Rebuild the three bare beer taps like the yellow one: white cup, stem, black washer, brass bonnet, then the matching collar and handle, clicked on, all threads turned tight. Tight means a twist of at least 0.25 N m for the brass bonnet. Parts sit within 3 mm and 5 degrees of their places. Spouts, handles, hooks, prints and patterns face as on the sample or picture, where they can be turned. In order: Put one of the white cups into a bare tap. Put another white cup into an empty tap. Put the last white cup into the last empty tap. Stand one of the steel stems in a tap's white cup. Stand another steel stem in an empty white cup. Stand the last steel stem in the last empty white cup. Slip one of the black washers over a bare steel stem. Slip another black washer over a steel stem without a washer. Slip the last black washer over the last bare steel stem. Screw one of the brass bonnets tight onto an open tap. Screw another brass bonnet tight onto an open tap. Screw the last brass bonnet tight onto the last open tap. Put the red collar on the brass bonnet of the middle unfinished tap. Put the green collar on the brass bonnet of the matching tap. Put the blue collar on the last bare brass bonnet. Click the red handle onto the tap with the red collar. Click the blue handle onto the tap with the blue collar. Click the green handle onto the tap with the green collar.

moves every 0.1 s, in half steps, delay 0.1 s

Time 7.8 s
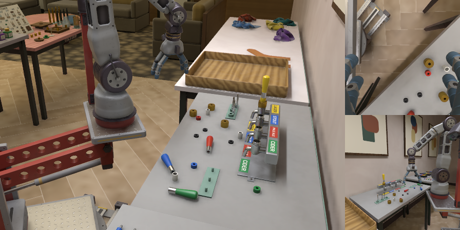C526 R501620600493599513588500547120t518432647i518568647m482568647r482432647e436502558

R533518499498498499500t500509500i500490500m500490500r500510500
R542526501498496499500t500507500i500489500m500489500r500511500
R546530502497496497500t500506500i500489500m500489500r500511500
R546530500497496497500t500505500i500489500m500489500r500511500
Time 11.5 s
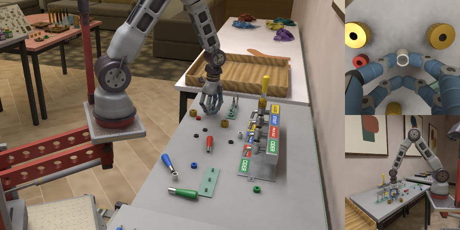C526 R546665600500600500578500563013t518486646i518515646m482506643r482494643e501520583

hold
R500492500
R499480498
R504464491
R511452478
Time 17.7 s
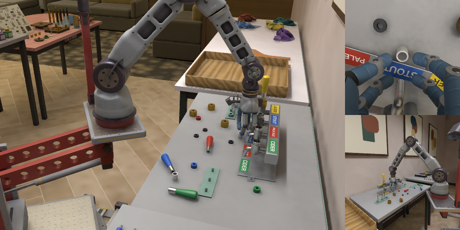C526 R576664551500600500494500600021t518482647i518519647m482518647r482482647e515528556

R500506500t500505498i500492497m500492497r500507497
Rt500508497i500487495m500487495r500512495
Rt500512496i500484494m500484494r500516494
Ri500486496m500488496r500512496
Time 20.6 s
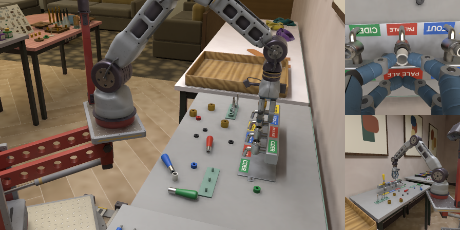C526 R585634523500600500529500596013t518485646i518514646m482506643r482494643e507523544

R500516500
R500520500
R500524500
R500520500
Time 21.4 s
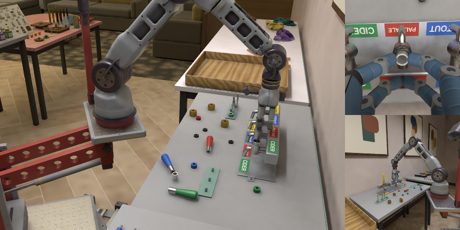C526 R585641523500600501529499596013t518485646i518514646m482506643r482494643e509526543

Rt500505498i500493498m500497499r500503499
Rt500501500i500500501m500499500r500501500
Rt500499500i500501500m500501500r500499500
hold
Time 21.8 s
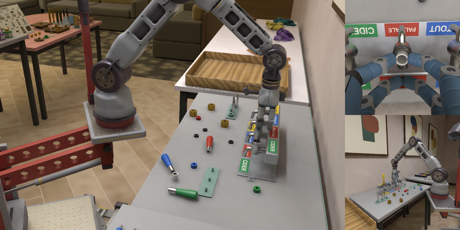C526 R585641522500600501529499596014t518484647i518515646m482506643r482493644e510526543

Rt500499500i500501500m500501500r500499500
Ri500501500m500501500r500499500
Rt500495499i500505500m500505500r500495500
Rt500490500i500511500m500513502r500487502
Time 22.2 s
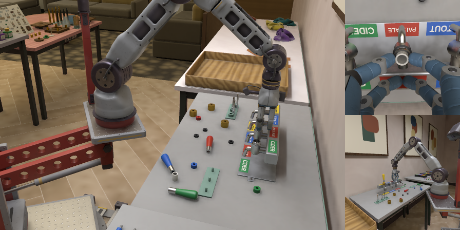C526 R585641522500600501529499596017t518483647i518516646m482508643r482492644e510526543

Rt500489500i500514500m500517503r500483502
Rt500493500i500508500m500515502r500486502
Rt500497500m500510501r500491501
Rm500505501r500495501
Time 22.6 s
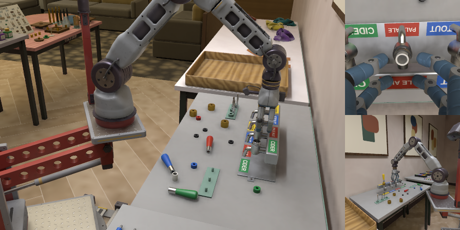C526 R585642522500600500529500596040t518472646i518528646m482525646r482475646e510526543

R489492499m500503501
R472476495
R447470481500502500500
R420480464500504500500
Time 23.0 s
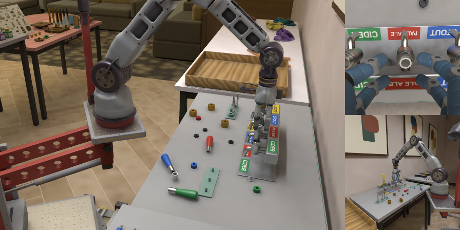C526 R579638521500600500529500596040t518472646i518528646m482528647r482473646e504522543

R399494449500506500500
R391506443500508500500
R392516438500510500500
R393520436499510502500
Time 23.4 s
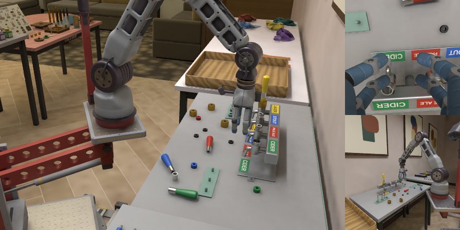C526 R559638510501600501534499594040t518472646i518528646m482528647r482473646e493516541

R395524435499508502500
R395530435498508501500
R397532435498510501500
R398534437499510502500
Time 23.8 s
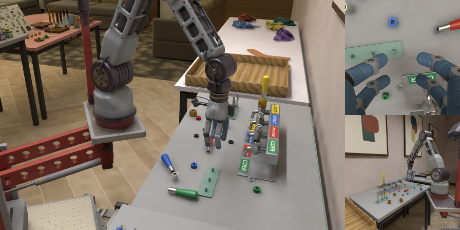C526 R536644496501600500540499592040t518472646i518528646m482528647r482473646e483513535

R402538438499510502500
R407540440500508500500
R422536449500506500500
R442530462
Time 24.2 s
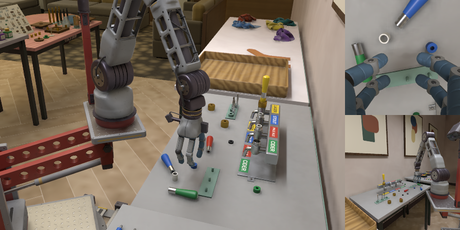C526 R513653482501600501547499588040t518472646i518528646m482528647r482473646e476514524

R467522478
R487510491
hold
hold
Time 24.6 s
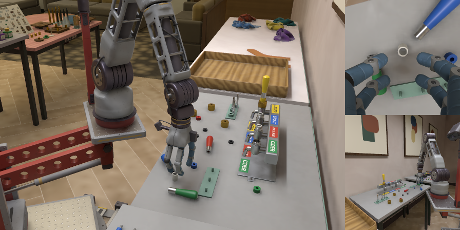C526 R509655479501600500547499588040t518472646i518528646m482528647r482473646e476515521

hold
hold
R501518502t500503500i500497500m500496500r500503500
R503536503t500506500i500494500m500493500r500507500
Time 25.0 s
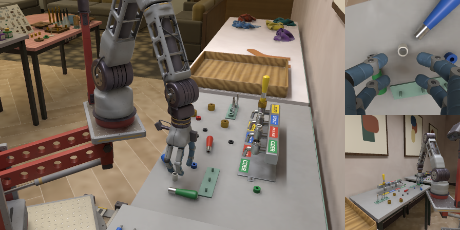C526 R509656479501600500547500588040t518472646i518528646m482528647r482473646e476515521

R502542501t500509500i500491500m500490500r500510500
R500536500t500511500i500489500m500488500r500511500
R500522500t500511500i500489500m500493500r500510500
R500508500498500501500t500504500i500496500m500494500r500505500
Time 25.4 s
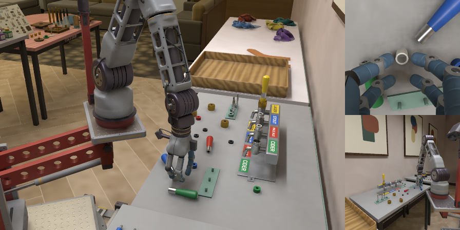C526 R509664479500600500547500588020t518483646i518519646m482517647r482483647e480519516

Ri500500501m500499500
Rt500503499i500494498m500494498r500504498
Rt500508497i500489496m500489496r500510496
Rt500510496i500485494m500486494r500513494
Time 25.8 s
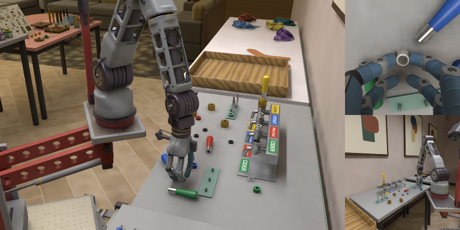C526 R509664479500600499547500588014t518485646i518516646m482510645r482489645e480519516

hold
Rt500510496i500485494m500492496r500508497
Rt500507498i500490497m500497499r500503500
Rt500504499i500494498m500500501r500499501
R500498500
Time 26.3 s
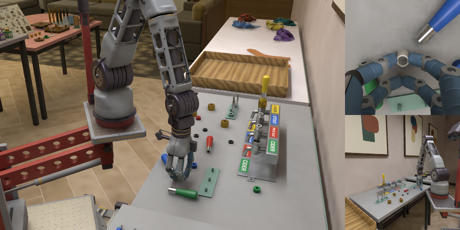C526 R509664479500600499547500588014t518486646i518515646m482506644r482493644e480519516

R500490500i500493498
R502480501t500505498
R511466503
R525454508
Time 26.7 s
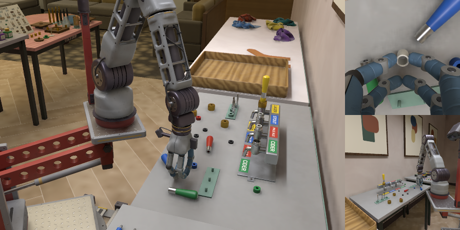C526 R510661479500600499547500588014t518486647i518516647m482507645r482492644e479518517

R551442519500498500500
R578436528502496499500
R597440536502492499500
R608448537500490500500t500506498i500491497m500498499r500502499
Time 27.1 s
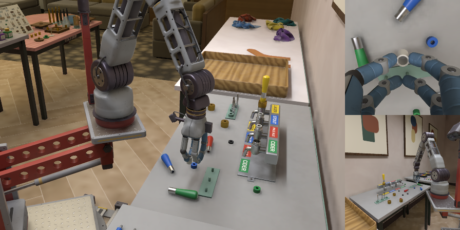C526 R523649484500600500545500589014t518486646i518516647m482507645r482492645e479514526

R612454538500488500500t500507497i500489496m500496498r500504498
R614460537502488499500t500508497i500488495m500495497r500505498
R615466535502488499500t500509497i500487495m500494497r500506498
R617470533500488500500t500510496i500485494m500493496r500508497
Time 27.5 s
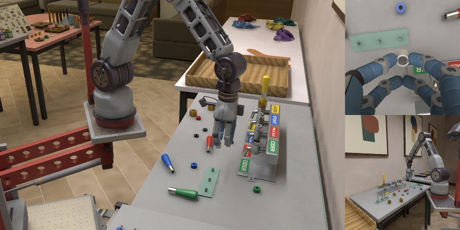C526 R551638493500600500536500593013t518486646i518515646m482506644r482493644e489516533

R614474529499488498500m500492496
R608482523501490498500t500508496i500487495m500495497r500505497
R584492512502494499500t500509496i500486494m500493497r500507497
R559500505t500510496i500485494
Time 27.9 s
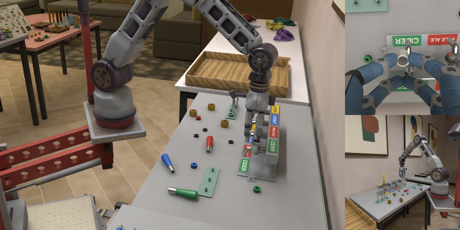C526 R573634498499600500529500596013t518486646i518515646m482506644r482494644e501522534

R532500502499498498500t500508497i500487495m500495498r500505498
Rt500505499i500492498m500499500r500501500
Rt500504499i500494498m500501500r500499500
R499500498
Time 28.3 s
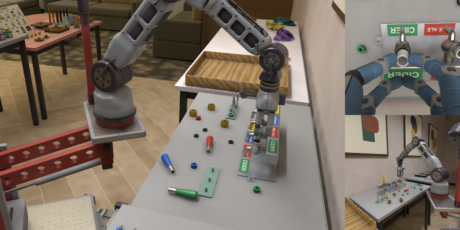C526 R577634498500600500528500596014t518486647i518515646m482507644r482493644e503524534

hold
R502506499m500499500
R502512499
R502514499
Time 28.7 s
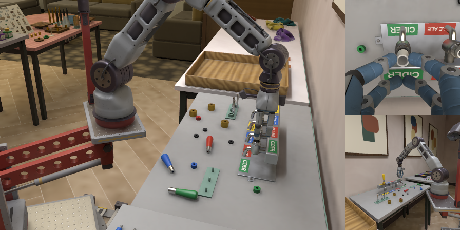C526 R578635498500600500528500596014t518486647i518516646m482507644r482492644e504524533

R500516500
R500522500
R500526500
R500520500
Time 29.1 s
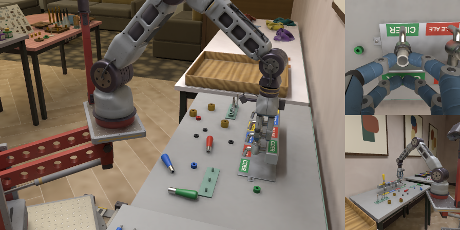C526 R578640498500600500528500596014t518486647i518516646m482507644r482492644e506526532

R500512500
hold
hold
Ri500494498
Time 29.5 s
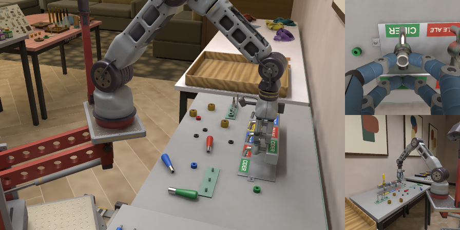C526 R578641498500600500528500596014t518486647i518515646m482507644r482492644e506526532

Rt500501500i500498500
Rt500499500i500501500m500501500r500499500
hold
Rt500499500i500501500m500502500r500498500
Rt500499500i500501500m500502500
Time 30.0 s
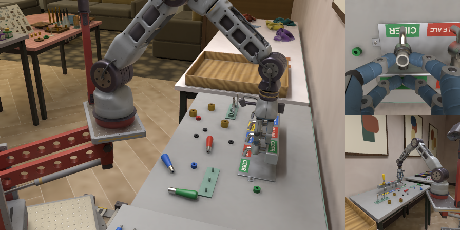C526 R578641498500600500528500596017t518484647i518517646m482508644r482491644e506526532

Rt500497500i500503500m500504500r500496500
Rt500494500i500508500m500510501r500492501
Rt500492500i500510500m500514502r500487502
Ri500507500m500513502r500488502
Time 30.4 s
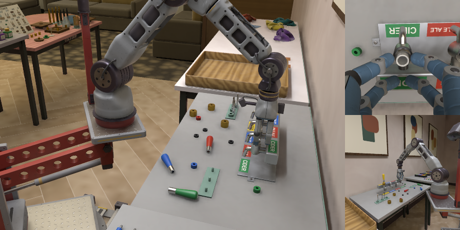C526 R578641498500600500528500596028t518478647i518523647m482516645r482484645e506526532

Ri500503500
Ri500499500
R499498502i500499500m500502500r500498500
R490484517t500500499
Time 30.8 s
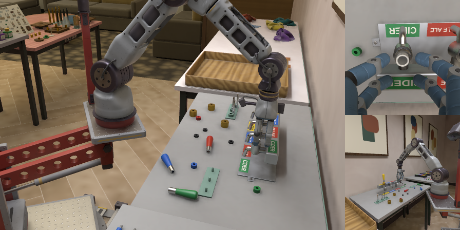C526 R578641498500600500528500596034t518475647i518526647m482524646r482476646e506526532

R483468536500502500500m500501500
R480462570500508500500
R480470601500514500500
R481478619500522500500
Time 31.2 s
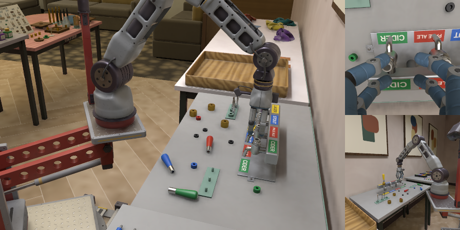C526 R574635510500600500532500595034t518475646i518525647m482525646r482475646e501521538

R484488625501530502500
R489494625502534501500
R491500627502534499500
R493504628502532499500
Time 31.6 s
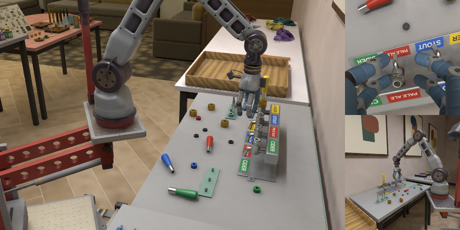C526 R570633540500600499555501583034t518475646i518525647m482525646r482475646e495515553

R495506628502532499500
R497510627502534499500
R497514627502534499500
R501518626502534499500
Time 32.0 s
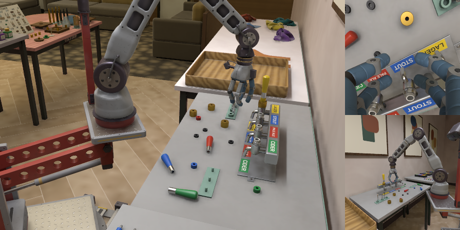C526 R569635568500600499574500567034t518475646i518525647m482525646r482475646e494514565

R505522623502532499500
R511528617502530501500
R514532606502524501500
R521536577502516499500
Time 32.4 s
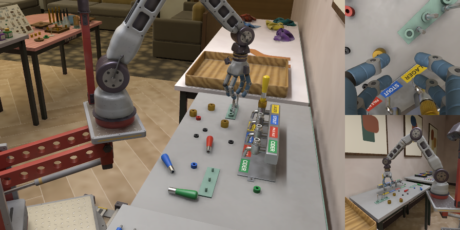C526 R571641594499600499587501549034t518475646i518525647m482525646r482475646e500518576

R522532544
R515520517
R505506505
hold
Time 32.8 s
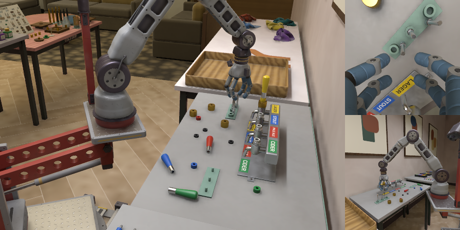C526 R574645600500600500589500546034t518475646i518525647m482525646r482475646e504522579

hold
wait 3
R499500498
hold
hold
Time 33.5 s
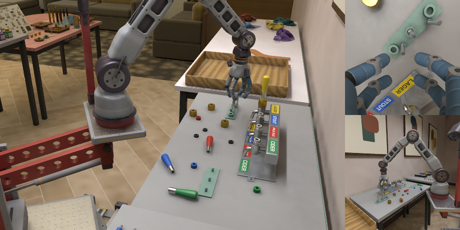C526 R574645599500600500589500547034t518475646i518525647m482525646r482475646e504522579

hold
R502516499t500503500i500497500m500497500r500502500
R502532499t500504500i500495500m500495500r500504500
R502542499
R500544500t500504500i500495500m500495500r500504500
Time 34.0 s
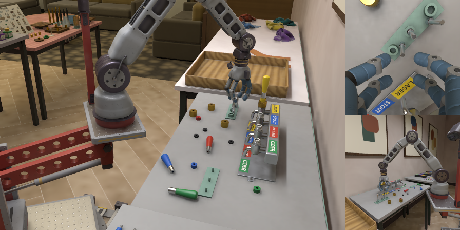C526 R575650599500600500589500547028t518478646i518522647m482522646r482478646e508524580

R500542500t500504500i500495500m500495500r500504500
R500534500t500504500i500495500m500495500
R500518500t500504500i500495500m500495500r500504500
Rt500504500i500495500m500495500r500504500
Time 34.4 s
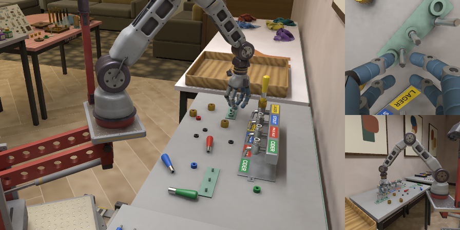C526 R575658599500600500589500547018t518483646i518517647m482516647r482482646e511527581

Rt500504500i500495500m500495500
Rt500504500i500495500m500495500r500504500
Rt500504500i500495500m500495500r500504500
Rt500504500i500495500m500495500
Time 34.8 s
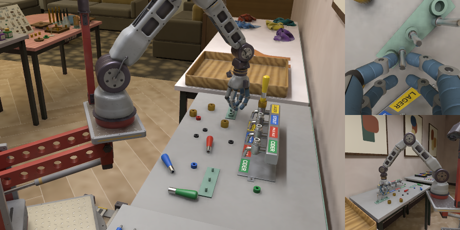C526 R575658599500600500589500547008t518488646i518511647m482511647r482486646e511527581

Rt500502501i500499500m500495500r500504501
Rt500499500m500495500r500504500
R500502500r500504500
Rr500505500
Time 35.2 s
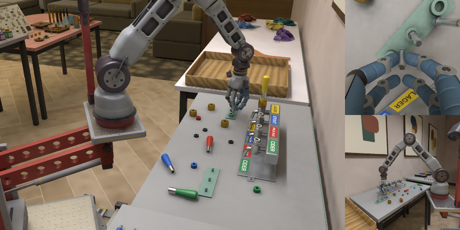C526 R575658599500600500589500547007t518488647i518511647m482505647r482490647e511527581

Rr500505500
Ri500498499m500498499r500501499
Rt500506498i500492496m500491496r500507496
Rt500510496i500486494m500485493r500513493
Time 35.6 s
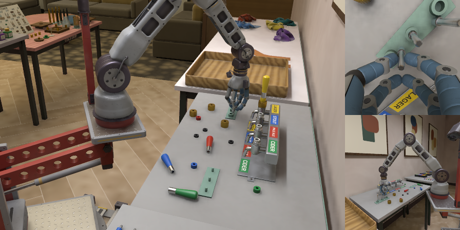C526 R575658599500600500589500547006t518488647i518510646m482505647r482492647e511527581

Rt500512495i500483492m500482491r500516492
hold
Rr500516492
hold
Ri500485493
R500494500
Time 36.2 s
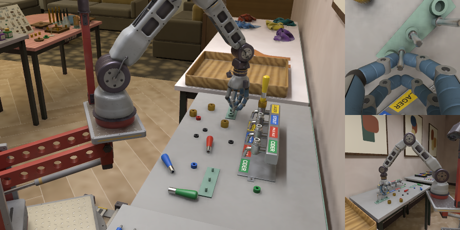C526 R575658599500600500589500547003t518489646i518508646m482503646r482492646e511527581

R500486500
R499472496
R496458493
R491440475500498500500
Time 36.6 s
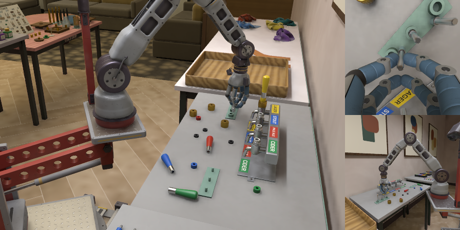C526 R574652599500600500589500547003t518489646i518508646m482503646r482492646e508524580

R485426452500490500500
R481422429500478500500
R482430410500464500500
R491442397498454501500
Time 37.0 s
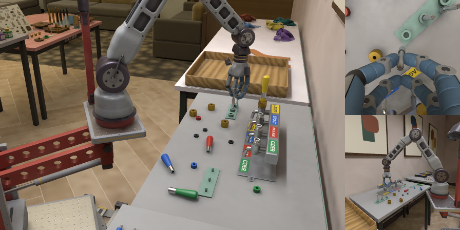C526 R571637584500600500580499560003t518489646i518508646m482503646r482492646e497516571

R503450389498450501500
R520460389498450501500
R539470392498450501500
R561484405498452501500
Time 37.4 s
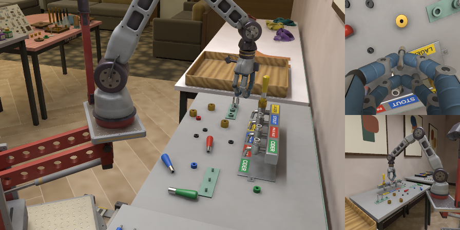C526 R575627560500600500552499585003t518489646i518508646m482503646r482492646e494514561

R577494423498456501500
R577500446498468501500
R562502469498482501500
R539502485
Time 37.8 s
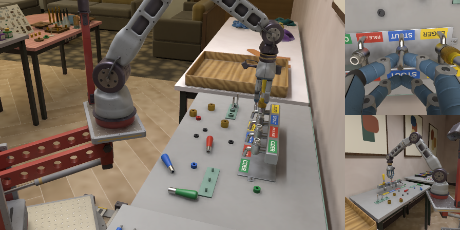C526 R590627548499600500530500596003t518489646i518508646m482503646r482492646e506522556

R517500493499498498500
hold
hold
hold
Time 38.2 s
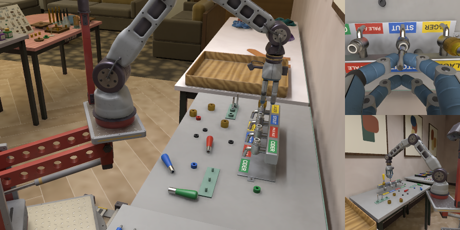C526 R593627547500600500529500596003t518489646i518508646m482503646r482492646e508523555

hold
R501506504496500501500
R504512505494500502500
R503516503
R500516500
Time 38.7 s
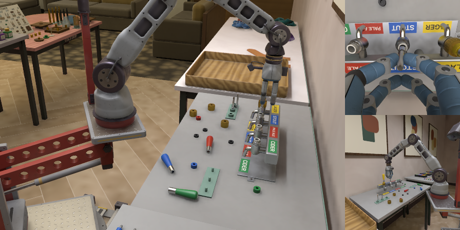C526 R593629547500600497529503596003t518489646i518508646m482503646r482492646e509523556

R500524500
R500530500
R500526500
R500516500
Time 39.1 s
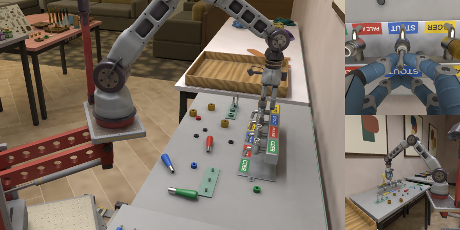C526 R593634547500600497529503596003t518489646i518508646m482503646r482492646e511525556

hold
hold
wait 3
Rt500506497i500493497m500492496r500508496
Rt500500501i500499500m500499500r500501500
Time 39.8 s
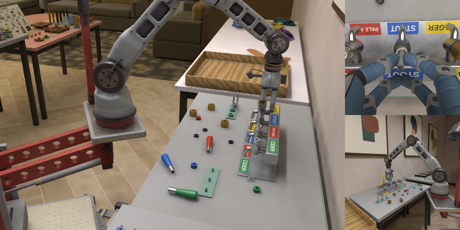C526 R593635547500600497529503596003t518489646i518508646m482503646r482492646e511525556

Rt500499500i500501500m500501500r500499500
Rt500499500
Rt500499499i500501499m500501499r500499499
Ri500501500
Rt500495500i500505500m500505500r500495500
Rt500492500i500509500m500512500r500491500
